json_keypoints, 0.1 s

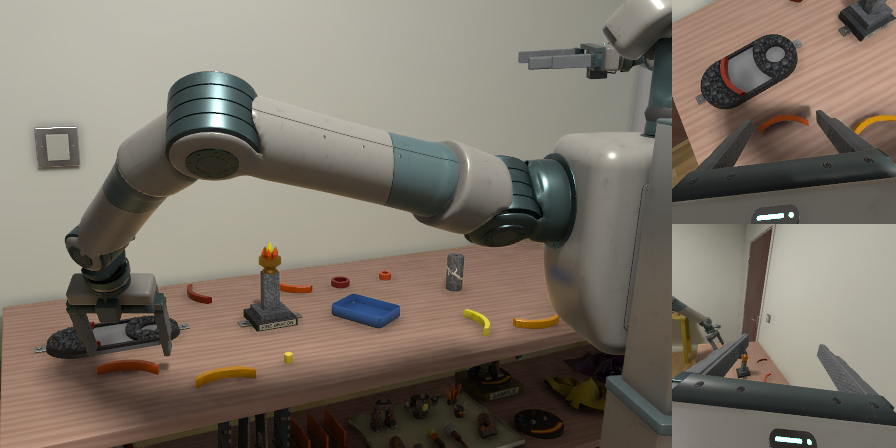R 557 -8 543, 26 96 -7, 96 -26 8, 128. L 284 800 50, 47 -5 -88, -11 -99 0, 118. Base. Camera -807 608 552, 96 -15 -25, -15 -99 2
{"right": {"points": [525.2, -123.9, 551.9, 485.3, 10.6, 537.6, 627.9, -27.3, 549.0]}, "left": {"points": [227.6, 806.2, 155.9, 276.8, 731.2, 50.5, 291.6, 868.3, 50.1]}, "base": [0.0, 0.0, 0.000]}

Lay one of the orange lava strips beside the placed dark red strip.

{"right": {"points": [525.3, -123.8, 551.7, 485.4, 10.6, 537.5, 628.0, -27.2, 549.0]}, "left": {"points": [226.8, 807.1, 153.1, 276.4, 732.3, 47.7, 291.1, 869.4, 47.6]}}
